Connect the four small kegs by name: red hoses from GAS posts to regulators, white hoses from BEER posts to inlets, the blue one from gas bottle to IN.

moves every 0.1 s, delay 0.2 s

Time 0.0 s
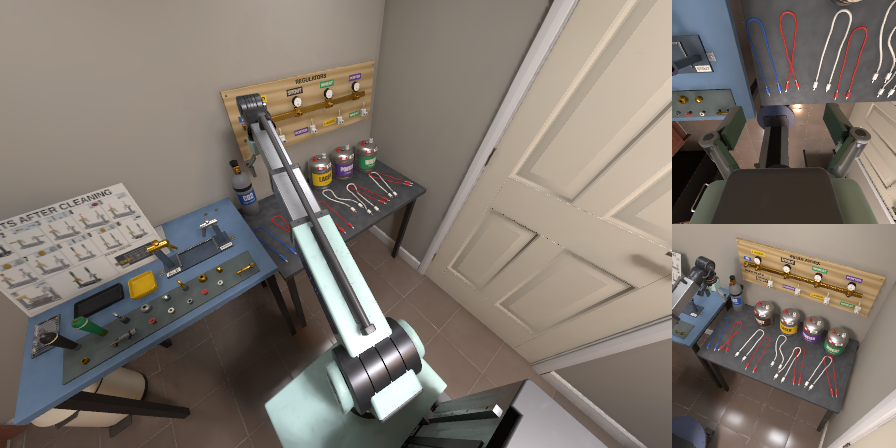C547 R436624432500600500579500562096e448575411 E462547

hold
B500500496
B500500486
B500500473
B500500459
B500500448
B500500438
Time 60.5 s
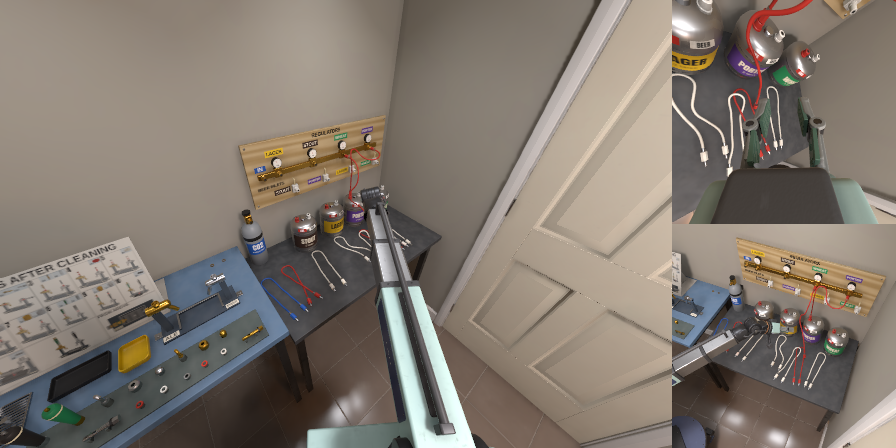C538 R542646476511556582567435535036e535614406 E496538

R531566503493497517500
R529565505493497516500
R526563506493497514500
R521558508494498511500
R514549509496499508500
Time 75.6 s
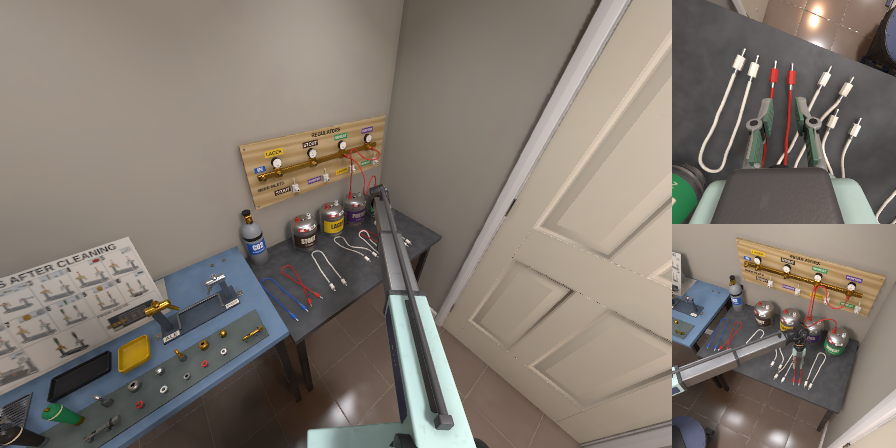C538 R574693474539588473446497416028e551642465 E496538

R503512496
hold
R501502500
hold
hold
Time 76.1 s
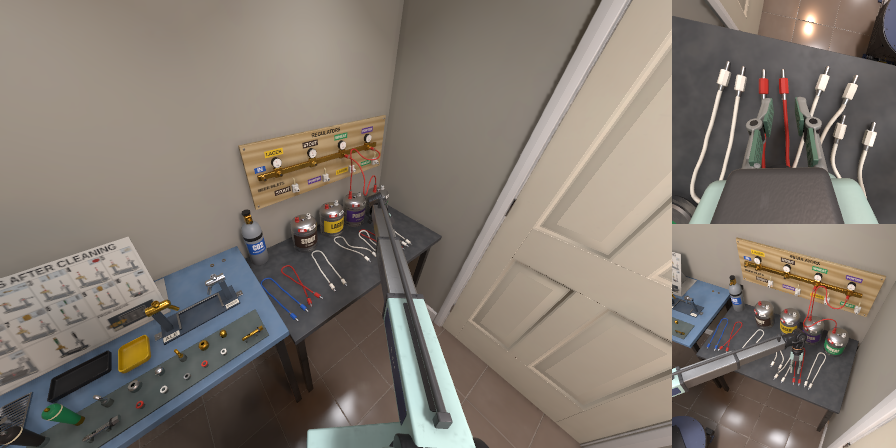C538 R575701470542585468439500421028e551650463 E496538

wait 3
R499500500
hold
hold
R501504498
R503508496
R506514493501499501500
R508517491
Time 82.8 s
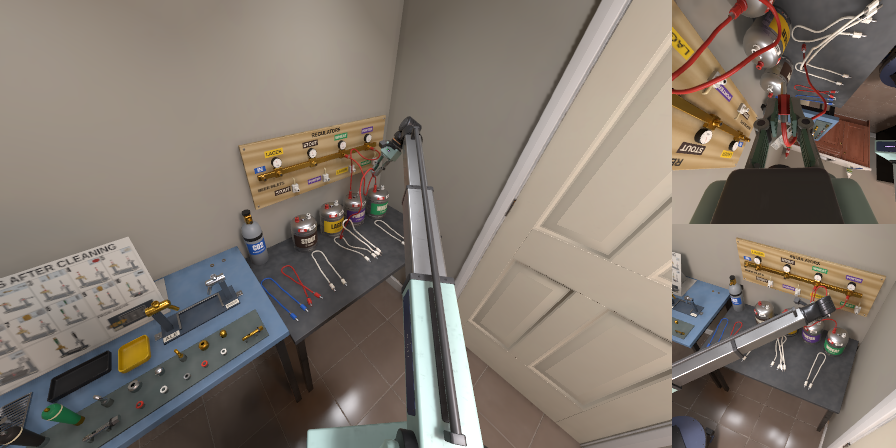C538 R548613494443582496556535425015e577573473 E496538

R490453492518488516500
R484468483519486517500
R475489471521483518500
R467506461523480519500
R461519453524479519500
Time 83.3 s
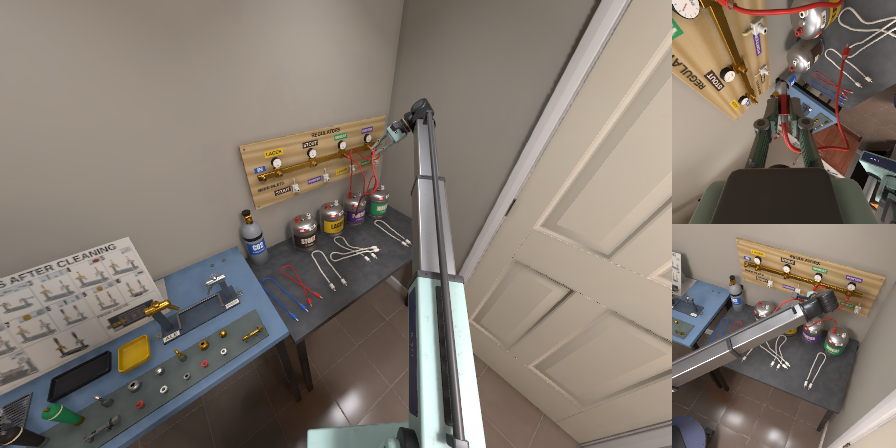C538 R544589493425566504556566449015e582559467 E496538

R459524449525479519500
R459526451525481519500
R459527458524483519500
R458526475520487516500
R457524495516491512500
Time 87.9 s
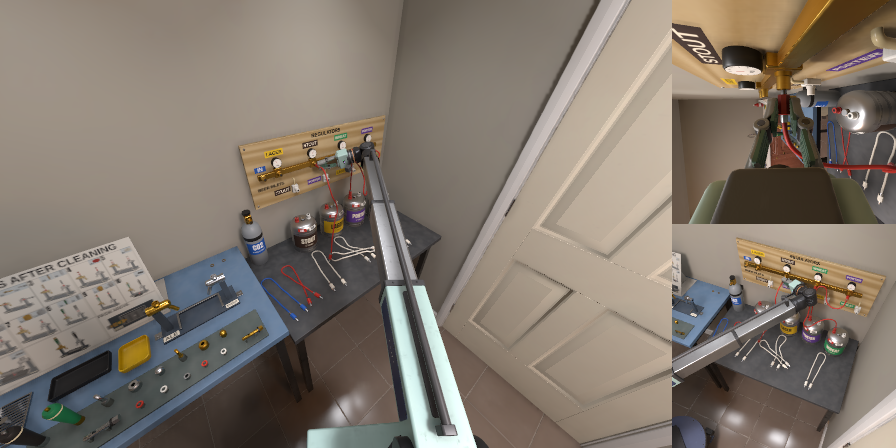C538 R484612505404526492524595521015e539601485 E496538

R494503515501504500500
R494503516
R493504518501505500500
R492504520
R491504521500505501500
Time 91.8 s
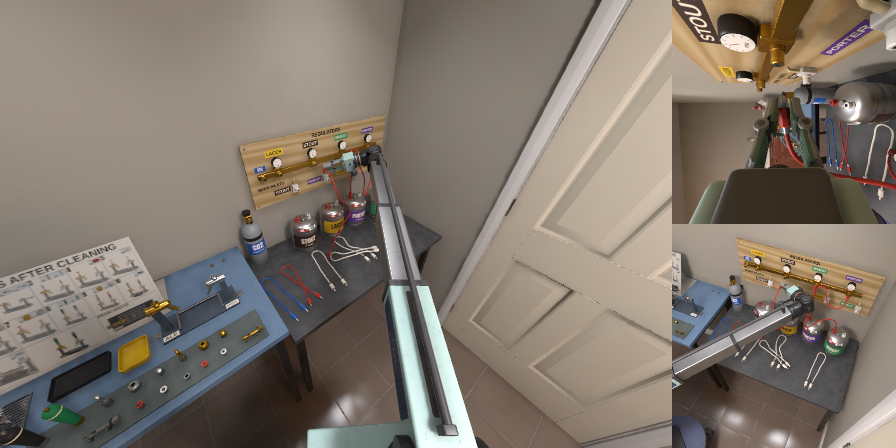C538 R491614498404526496525595521015e545602475 E496538

R491497510496499497500
R489496512496499497500
R489496512496499496500
R491497509496500497500
R494498506497500498500
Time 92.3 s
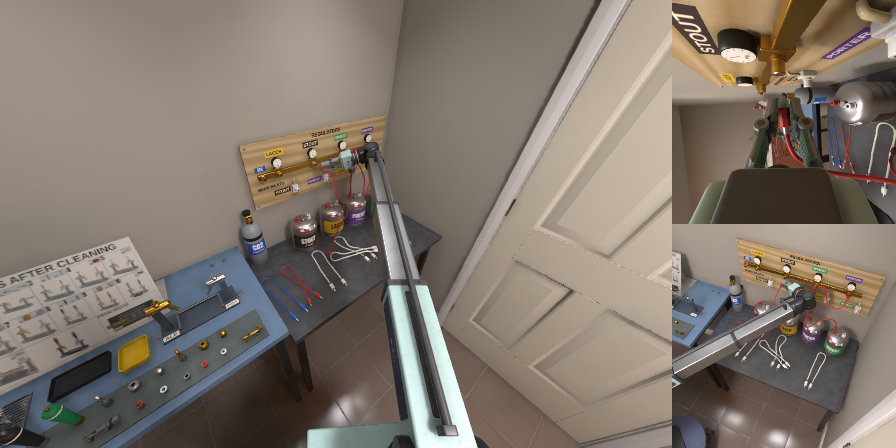C538 R488613501404529494527595517015e543600480 E496538

hold
hold
hold
hold
hold
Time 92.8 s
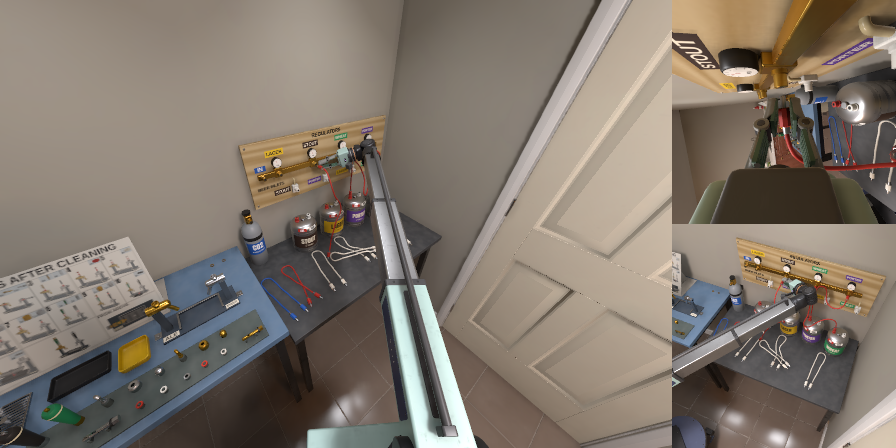C538 R485612504405531493530594513015e540598483 E496538

R500500502
R498499504
R497500505
R496500505
R496500505
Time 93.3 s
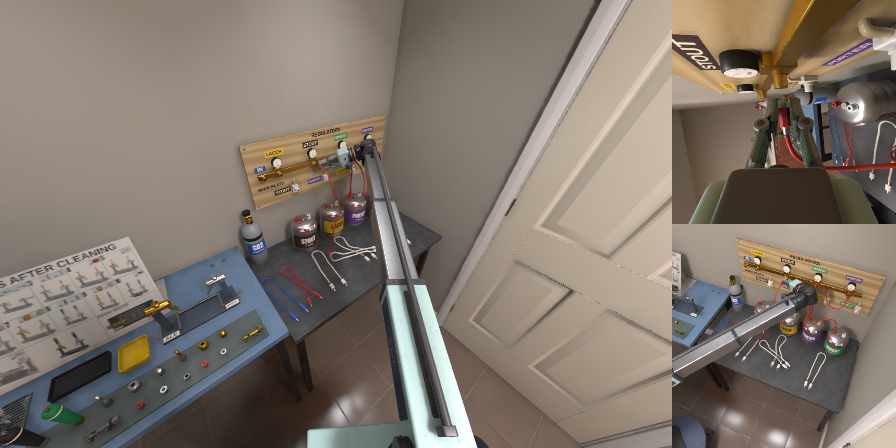C538 R485612504405531493530594513015e540598484 E496538

R496500506
R495500506
R495500506
R496500505
R497500504
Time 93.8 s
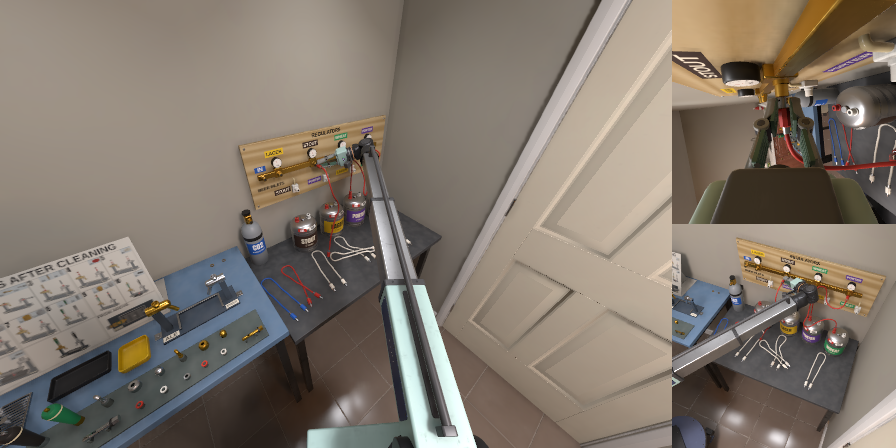C538 R483612507405531493530594513015e538598486 E496538

R500500500
hold
hold
hold
hold
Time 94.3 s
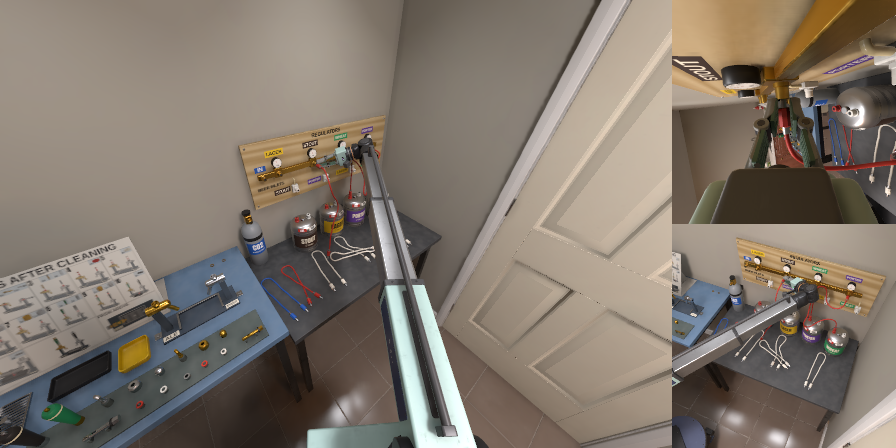C538 R483612507405531493530594513015e538598487 E496538

hold
R500500501
R499500503
R498500505500501499500
R498500506
R497500507
R497501508
R497501508
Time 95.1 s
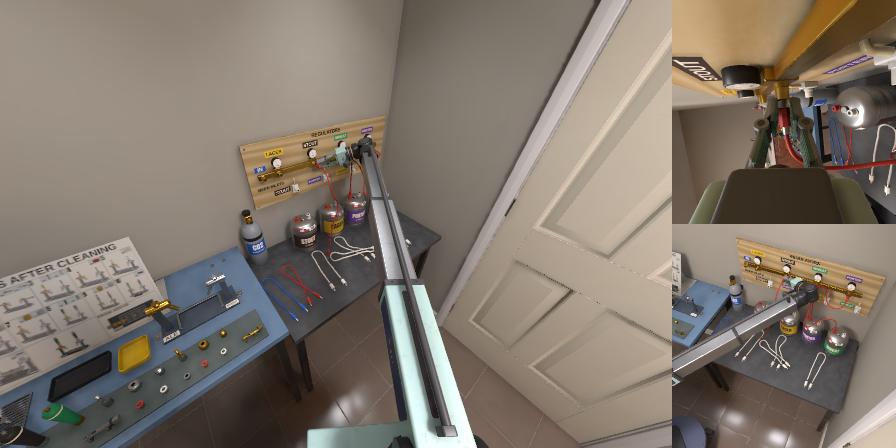C538 R483612508406532492531594513015e537598487 E496538

hold
hold
hold
hold
hold
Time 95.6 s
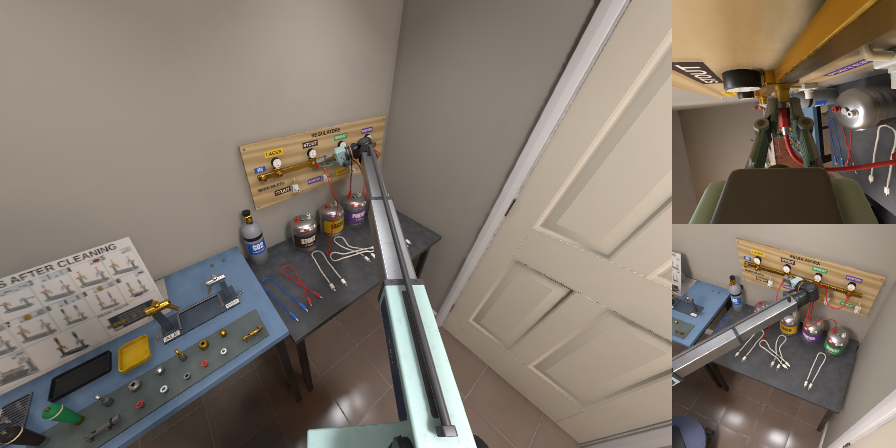C538 R482612508406532492531594514015e537598488 E496538

hold
R499500503
R500500500
R500500500500501500500
hold
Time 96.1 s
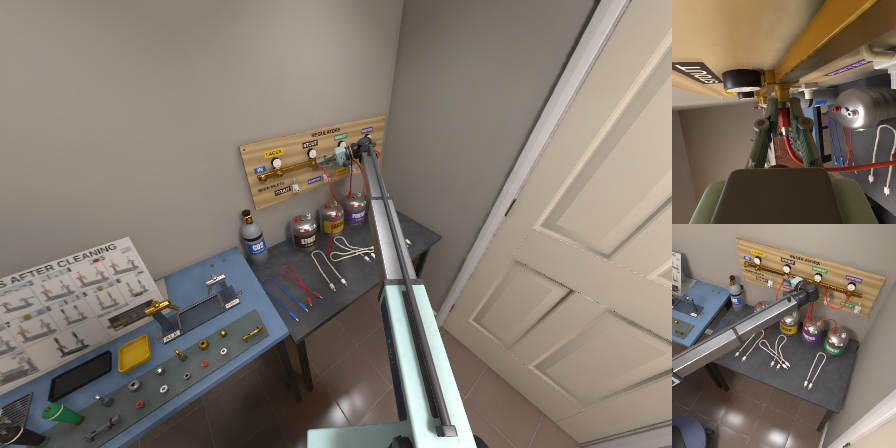C538 R482612508406532492531594514015e537598488 E496538

R500500500
hold
hold
R500500500500500500510
hold
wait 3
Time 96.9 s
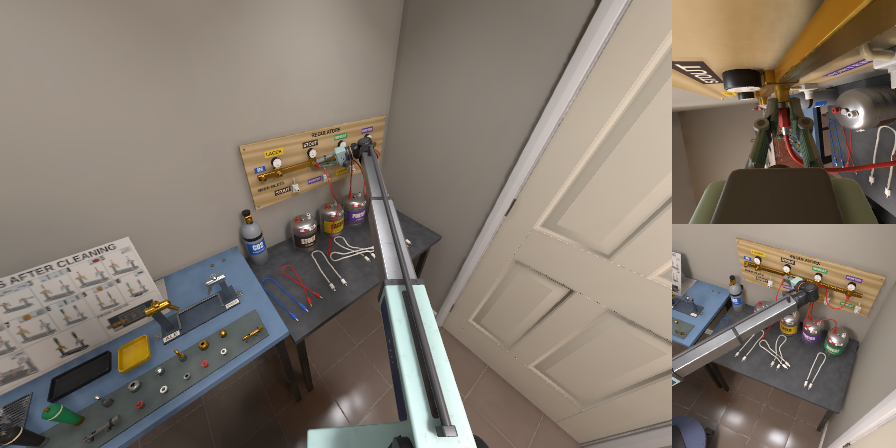C538 R482612508405532493531594514016e537597487 E496538

hold
R500500499
R500500498500500501500
R501501495501499502500
R501501493502499503500
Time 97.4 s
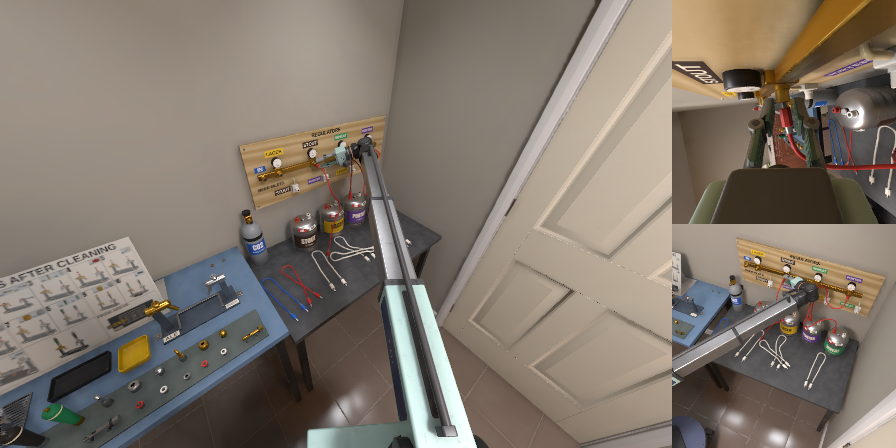C538 R482612508405532493531594513025e537597487 E496538

R501502491503499503500
R501502490503499503500
R501502491503499503500
R501501493502499503500
R501501495
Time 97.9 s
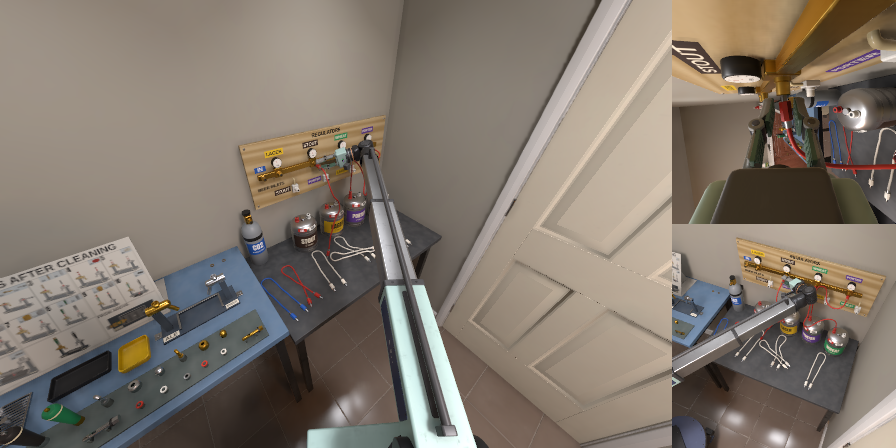C538 R483612505404528493527595517025e538600484 E496538

hold
hold
R500500500500500500475
hold
hold
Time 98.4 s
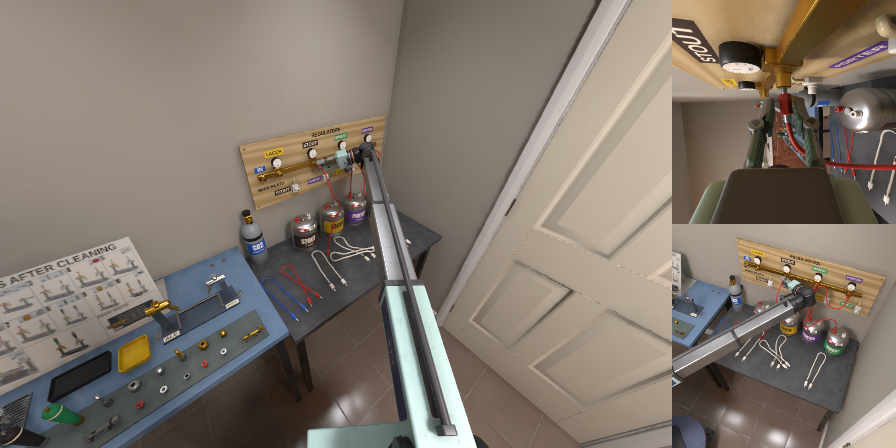C538 R483612503404526493524595519025e538601482 E496538

hold
hold
hold
hold
hold
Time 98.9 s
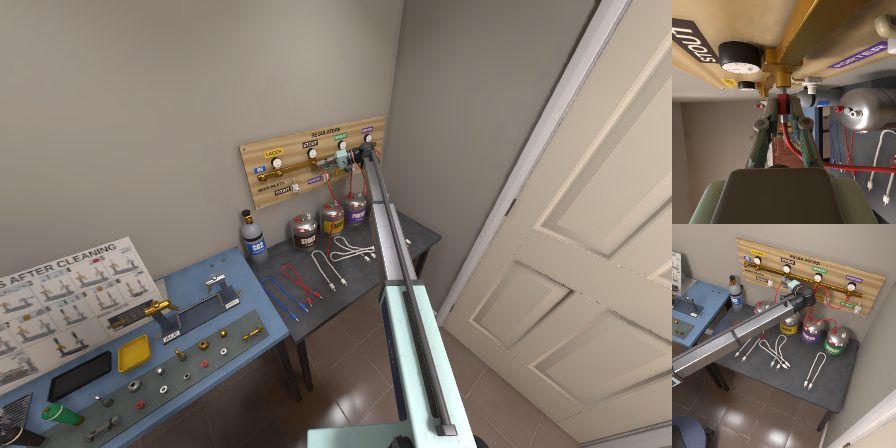C538 R483613503404526493524595519015e538601482 E496538

hold
R499500502500498500500
R499501505500497500500
R498501506
R497501507
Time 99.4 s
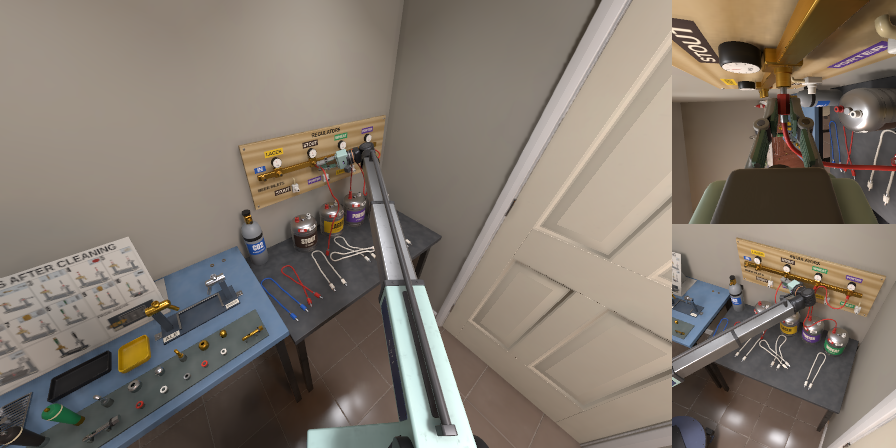C538 R483613503404526492524595519015e538601482 E496538

R496501508
R496502510
R495502511
R495503513501503501500
R494503514
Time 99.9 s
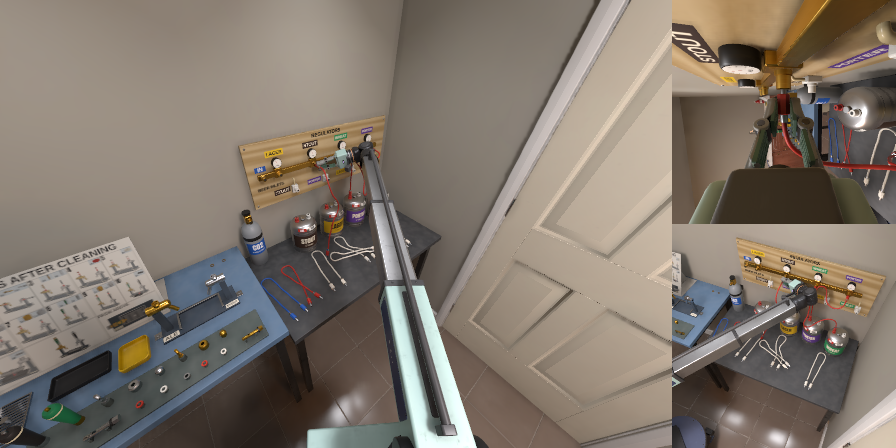C538 R483613504404526488524595520015e538601486 E496538

R493503515
R492504517500504500500
R492504519
R491504521500505500500
R490505521
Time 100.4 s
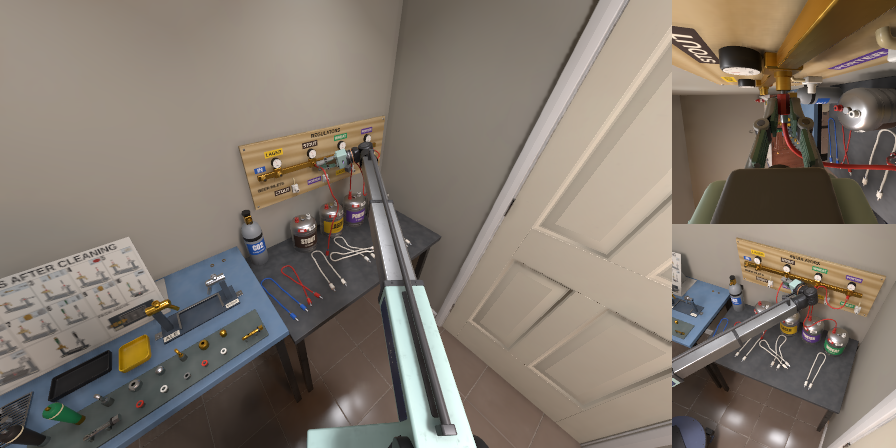C538 R482613505404526488523595520015e537602488 E496538

R490505520
R489505522
R499504504500500500500
hold
hold
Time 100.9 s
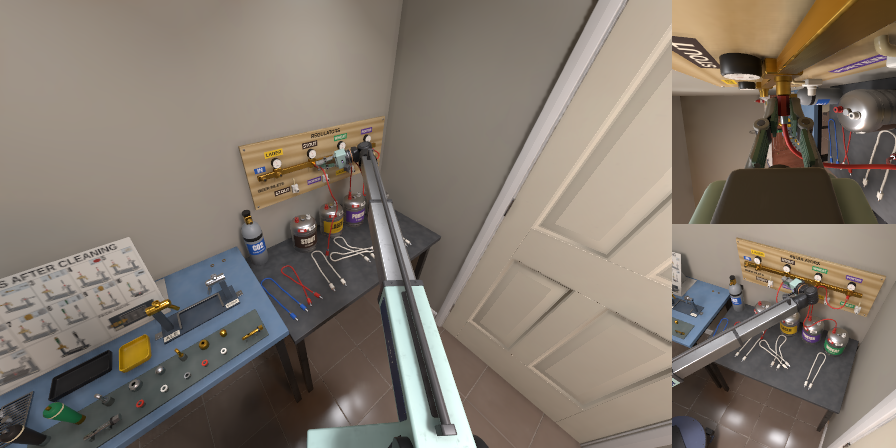C538 R481613507404526488523595520015e536602490 E496538

hold
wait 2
R498502500
R499501498
R499500497
R500500497499499499500
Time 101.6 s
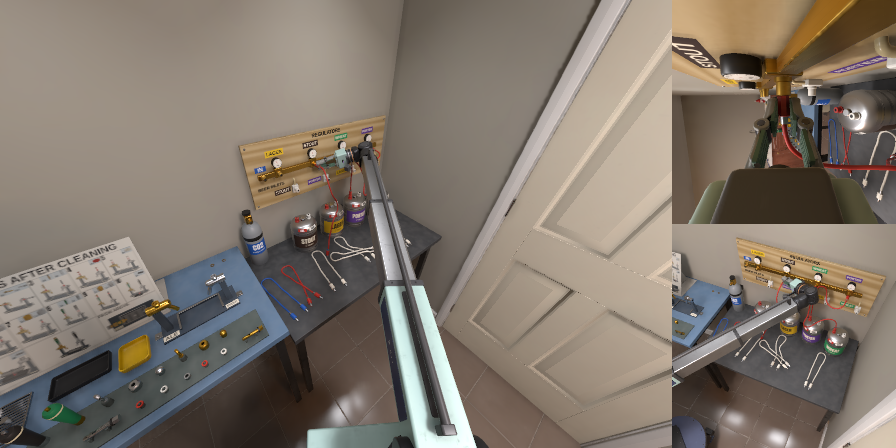C538 R482613506404525488523595520015e537602488 E496538

hold
hold
hold
R500499499500500500500
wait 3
R500500500
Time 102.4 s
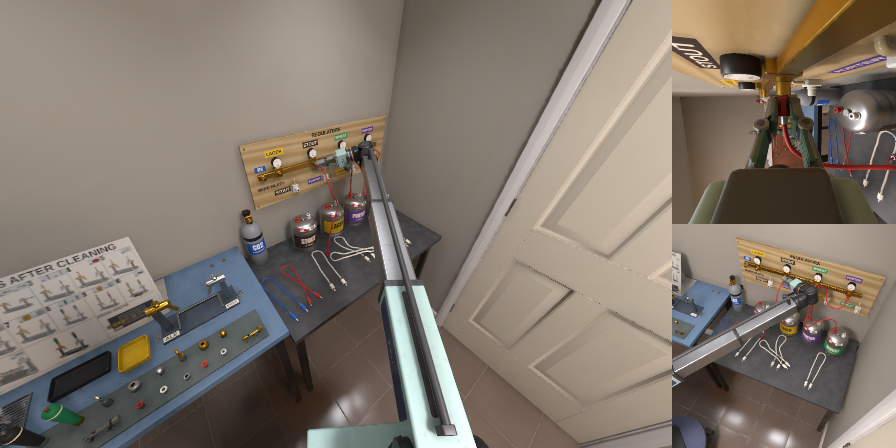C538 R482612505404526488523595520015e538601487 E496538

hold
hold
hold
R500500500500500500521
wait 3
R501500500
R505499499
R510498497499499500500
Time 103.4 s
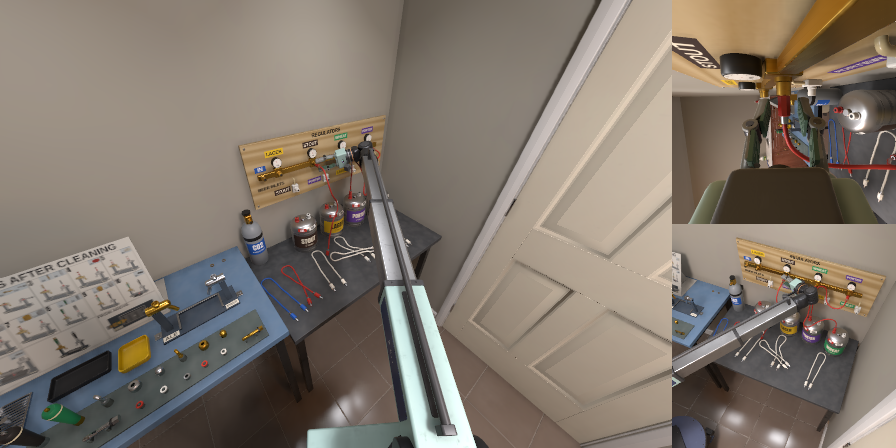C538 R482612505404526488523595520036e537601487 E496538

R520497492
R529496485
R537494472
R541493459
R541491447
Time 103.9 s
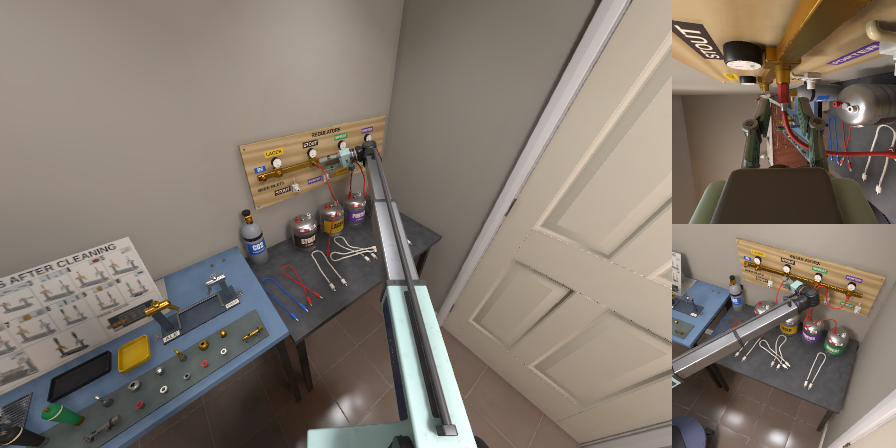C538 R488612503404526487523595519036e543600485 E496538

R540489440
R536487436
R533489436501500499500
R527498441503502498500
R521512449506504496500
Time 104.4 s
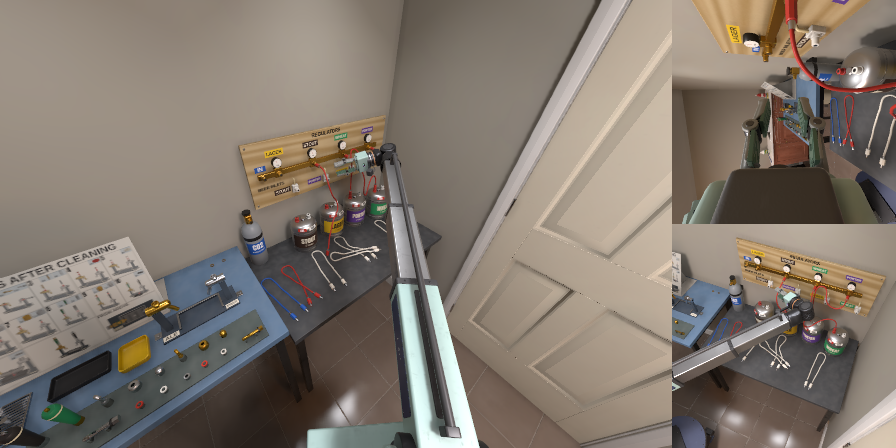C538 R506607480404526488523595519036e559597463 E496538

R511532459510507492500
R503549467514510489500
R497562473516512487500
R493569476518513485500
R492573478518513483500
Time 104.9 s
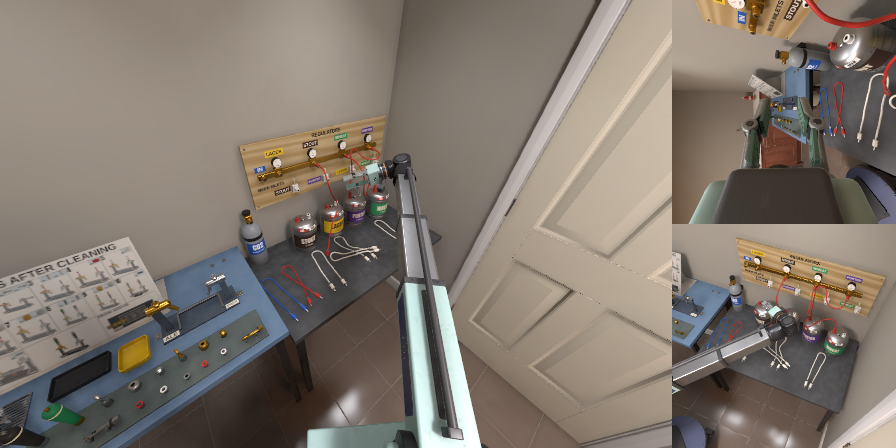C538 R514615459406534499533590527036e564600435 E496538

R492574478518513482500
R492574478517512481500
R491573478517512481500
R491573478516511480500
R491573478515511480500
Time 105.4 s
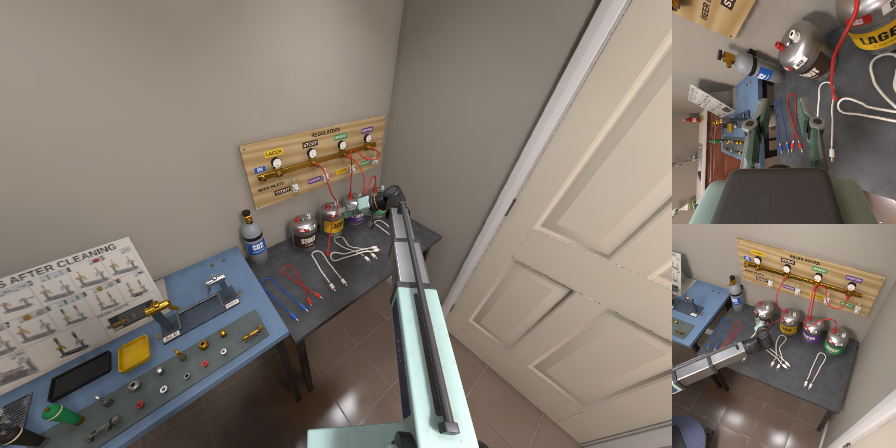C538 R510647448419552528559570540036e554619408 E496538

R491571481514510480500
R491567485512509482500
R490558491509507486500
R491547497506505490500
R493532501503503494500
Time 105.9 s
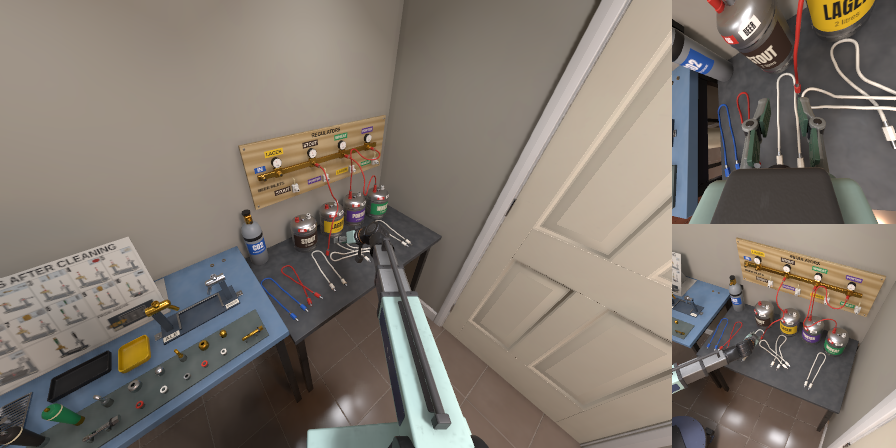C538 R506679440443563552582539542036e539641385 E496538

R495520503
R497510503
hold
hold
hold
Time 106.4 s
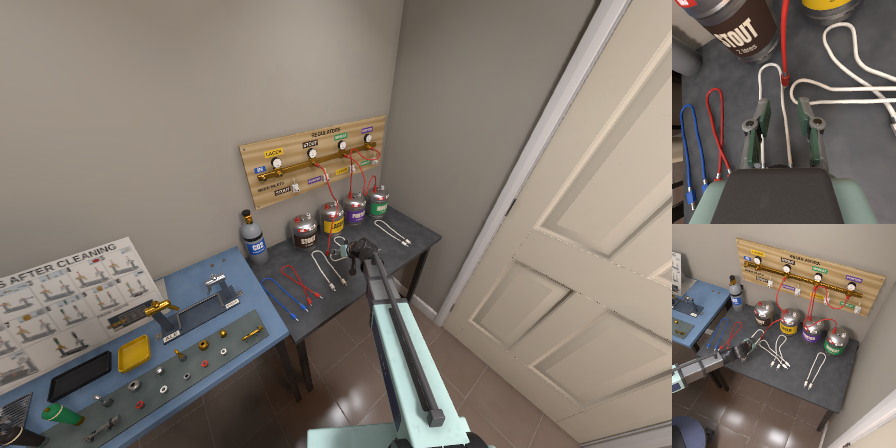C538 R503693440451565558587529540036e533652382 E496538

R499502502
R496505505
R492511510
R489516515500499500500
R485521519
R483524522500498500500
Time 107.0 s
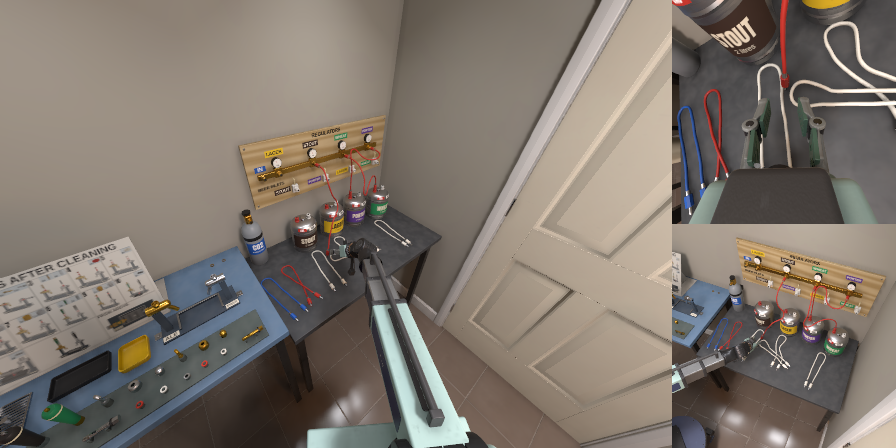C538 R502695441451565558587529540036e532654384 E496538

R482525522
R484523521
R487519516
R489514512
R492509508
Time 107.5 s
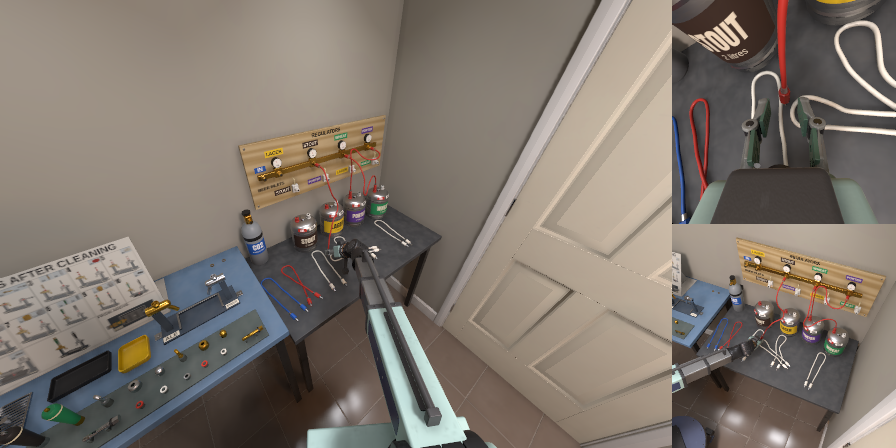C538 R496704450450565557586529542036e526663394 E496538

R495505505
R498503503
hold
R500501500500500500464
hold
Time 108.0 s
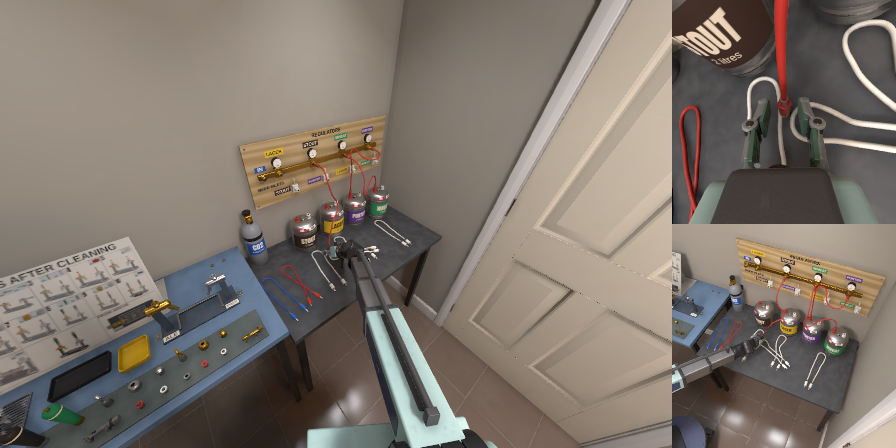C538 R492709454450565557586529542036e523666398 E496538

hold
hold
hold
hold
R500499500
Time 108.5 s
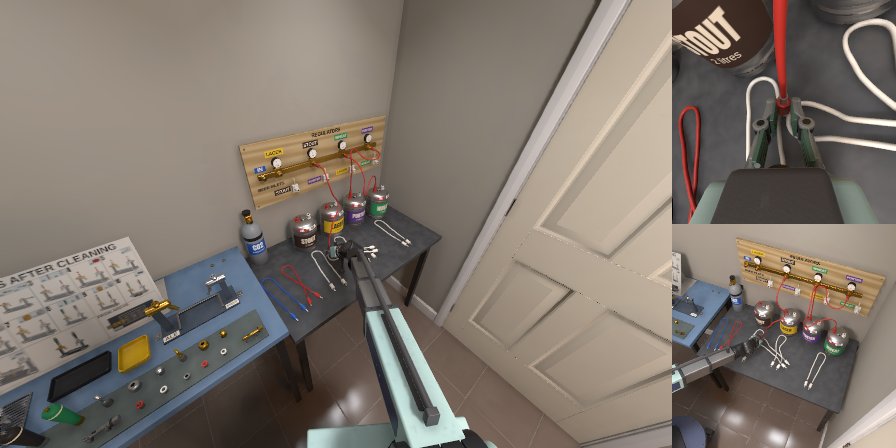C538 R491710454450565557586529542016e523667398 E496538

R501495499
R502490498
R503483497
R503478497
R503479497
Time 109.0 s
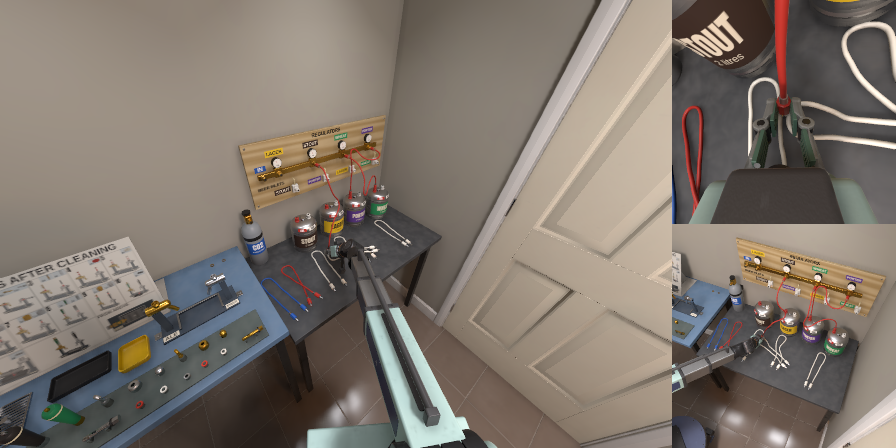C538 R492708454450565557586529542015e523665397 E496538

R503484497
R502490498
hold
hold
hold
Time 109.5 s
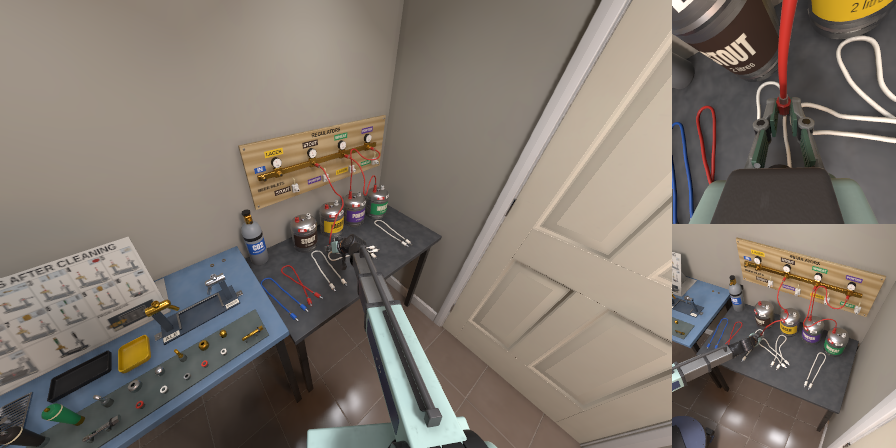C538 R493700453450565557586529542015e525659396 E496538

R497495501501499500500
R494488501502498500500
R488475501504497499500
R484464502506496498500
R478451503509496497500
R474444505510495497500
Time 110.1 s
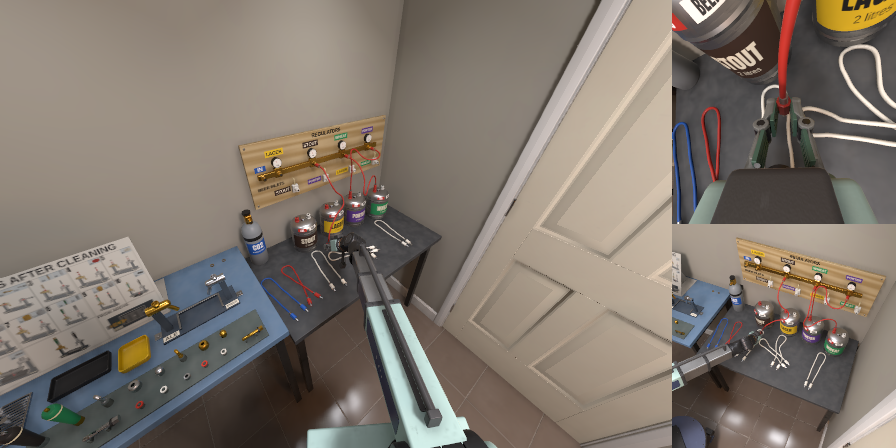C538 R491696453449564558585528544015e523655396 E496538

R468441508511494496500
R464443512512494496500
R459448518512494496500
R456453522512495496500
R456459525511495496500
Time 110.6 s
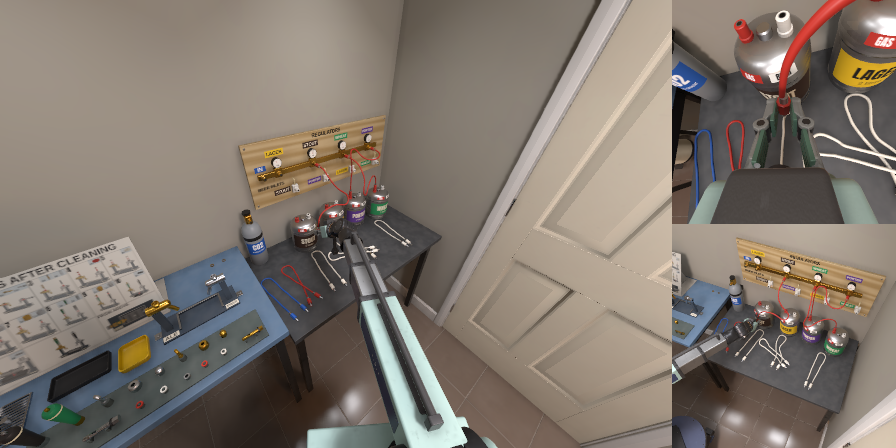C538 R479673456448559562583516554015e514638396 E496538

R458466526510496496500
R463479525509497497500
R469491522507497498500
R478502518
R486509514
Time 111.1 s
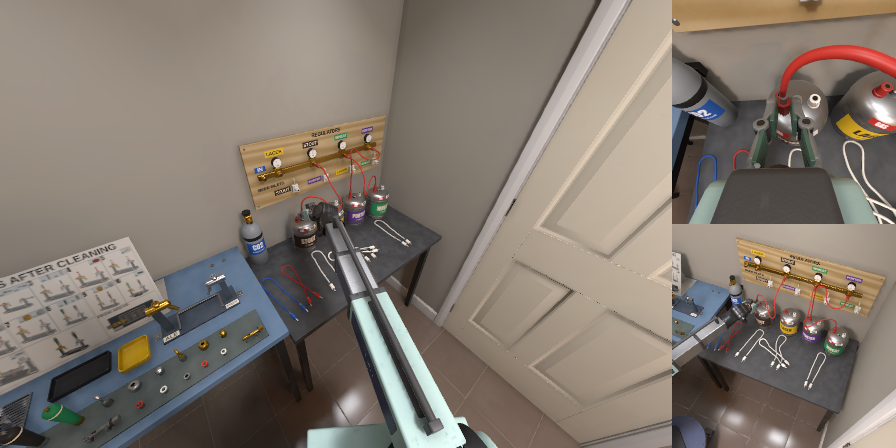C538 R461656466447552568579502561015e498627404 E496538

R491511510
R495509506
hold
R499502501
hold
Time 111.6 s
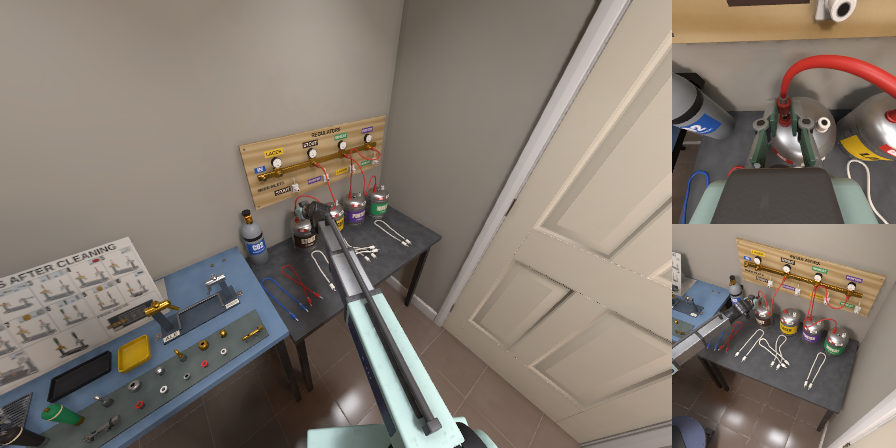C538 R454658472446549568578499562015e492630410 E496538

hold
hold
R501502500
R501504501
R501505501
R500506501
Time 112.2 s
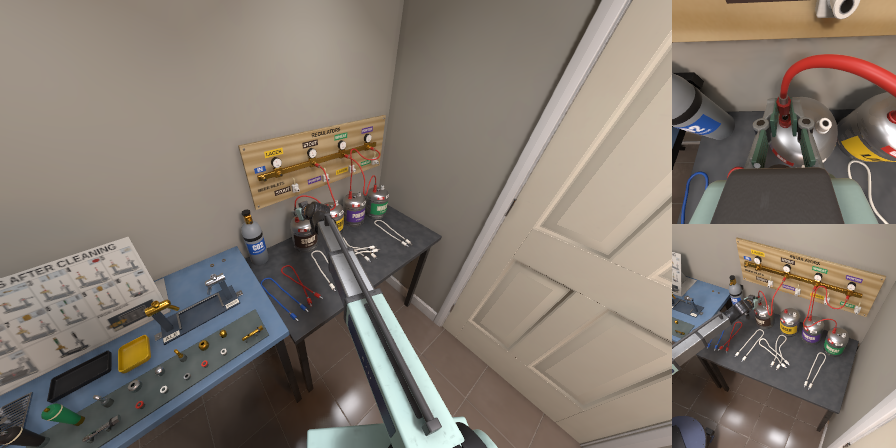C538 R454659473446550568578499562015e492631410 E496538

R500506500
R500507500
R500507500
R500507500
R500506500500500499500
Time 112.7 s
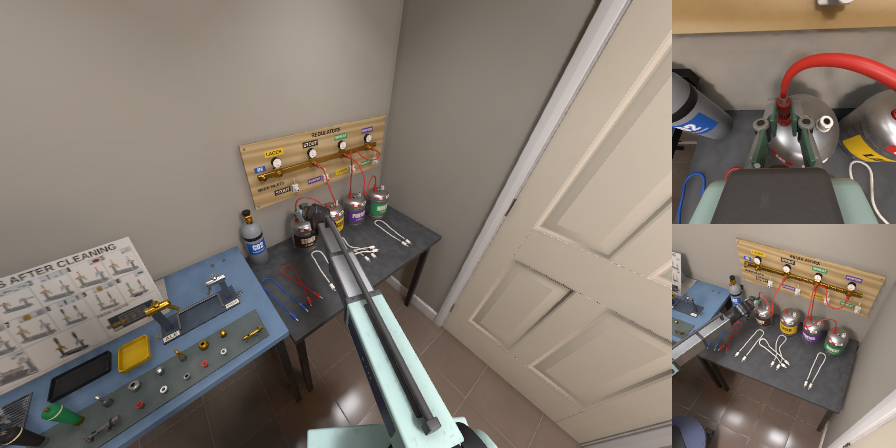C538 R454662473446550568578499562015e492633410 E496538

R500507500
R499508500499500499500
R499510500
R499510500498499499500
R499509500
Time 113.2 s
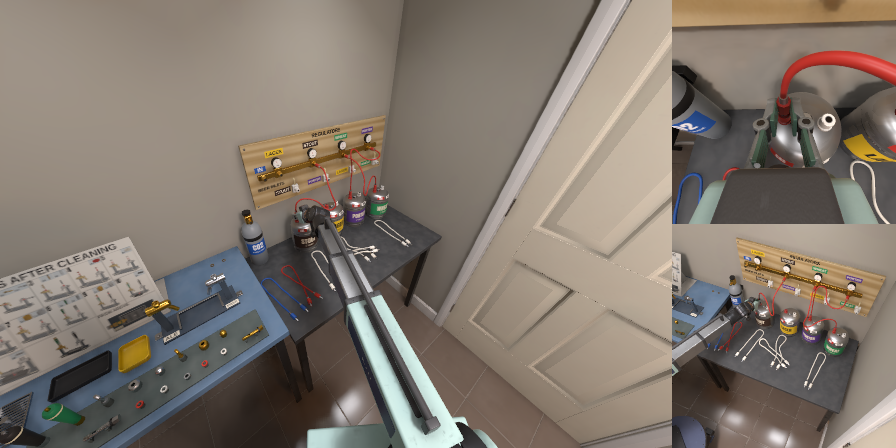C538 R454664473447549569578498562015e492635410 E496538

R499510500
R499512500
R498513500497499498500
R498514500
R498515501
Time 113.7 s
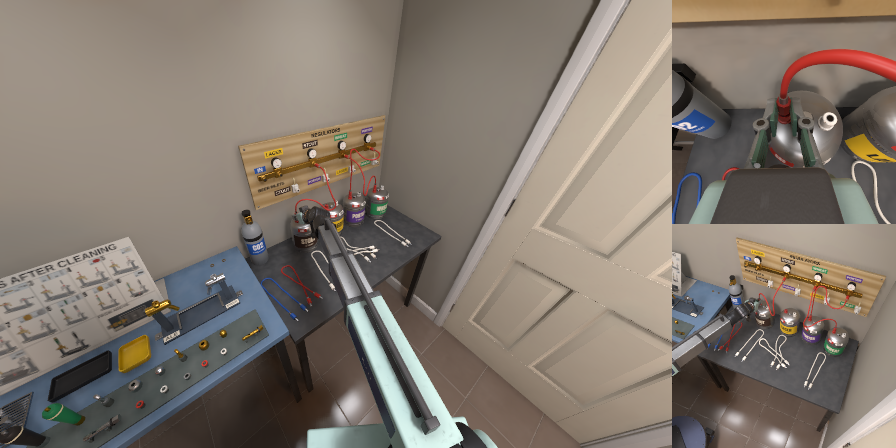C538 R453665473446549569578499562015e492636411 E496538

R498516500497499498500
R498516500497499498500
R498517500
R498519500
R497521500496499497500
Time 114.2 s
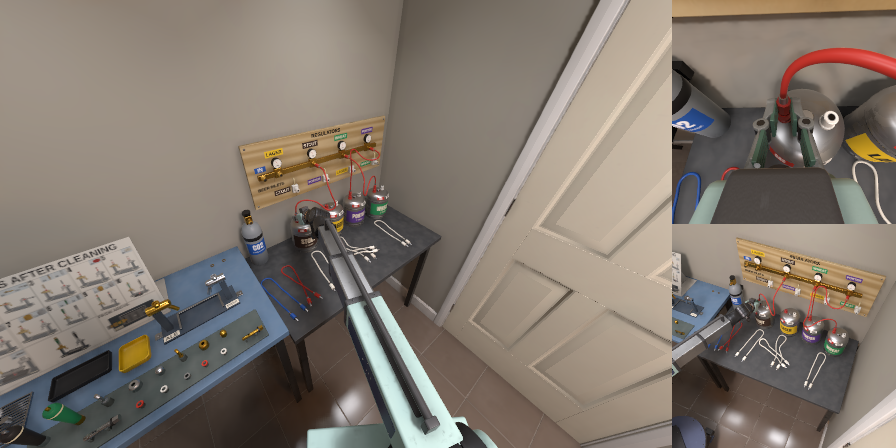C538 R453666474446550568578499562015e492637412 E496538

R499503502500500500500
hold
hold
hold
hold
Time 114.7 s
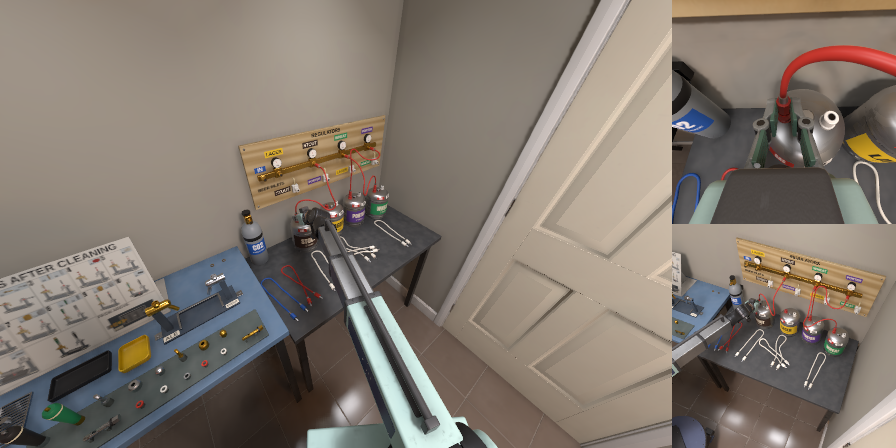C538 R454666473446549569578499562015e492637410 E496538

hold
R499500501
R500498501
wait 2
R500500500
hold
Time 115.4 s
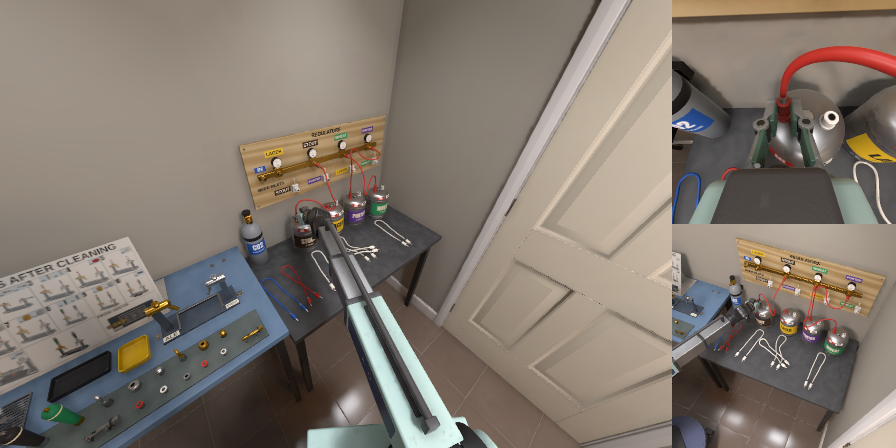C538 R454666473446549568578499562015e492637410 E496538

hold
hold
R500500500500500500521
hold
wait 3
R502499497
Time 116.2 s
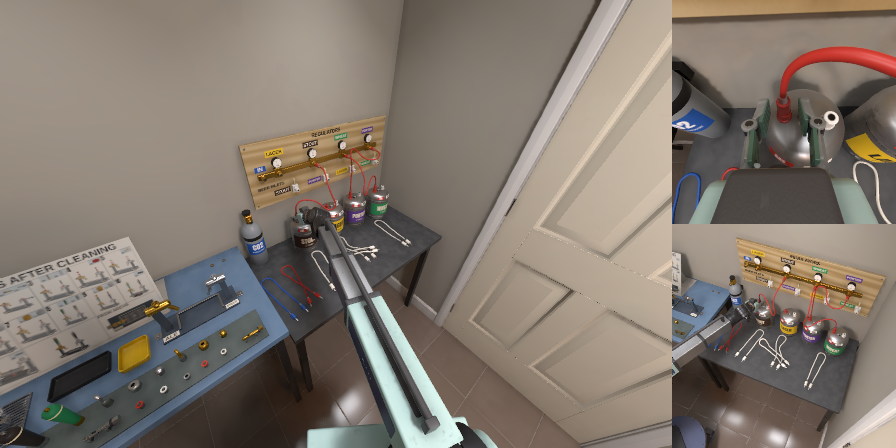C538 R454666473446549568578499562037e492637410 E496538

R505499494
R512499486
R518501477
R525503467497503502500
R530505461493505503500
